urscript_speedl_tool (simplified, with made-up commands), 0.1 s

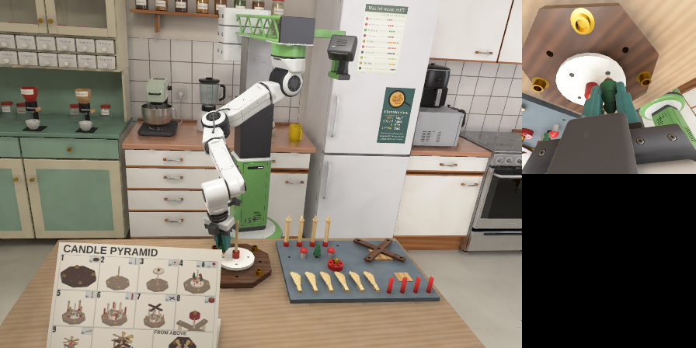R -87 735 1211, 13 97 23, -87 0 50, 22. Base. Camera 834, 2 36 93, 100 -6 0

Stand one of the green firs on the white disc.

speedl(in_tool([0.021, 0.015, 0.023, 0.33, -0.26, -0.11]), a=5)
rq_move(255)
set_base([0.000, 0.000, 0.00])
